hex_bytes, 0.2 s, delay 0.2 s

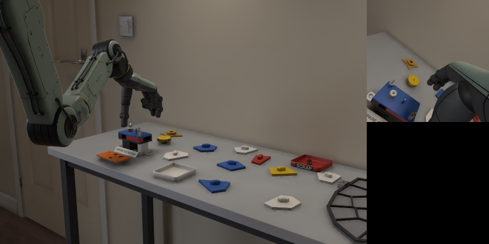R -144 370 1562, 5 100 5, 68 -7 73, 115, tips 20 -12 147, 30 125 149, 8 124 150, -14 48 80. Camera 499, 0 24 97, 100 1 0

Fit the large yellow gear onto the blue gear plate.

80A8247DC8008008000077F582F80C800800800800800800800800800
